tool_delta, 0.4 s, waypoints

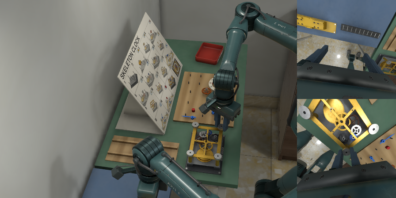R 188 1060 991, 1 100 0, -74 0 67, 22. L -51 967 634, 0 100 0, 22 0 97, 110. Base. Camera 1139, -4 68 73, 100 7 0

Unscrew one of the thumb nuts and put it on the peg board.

R500500499500500475478 L500500500 B500500500
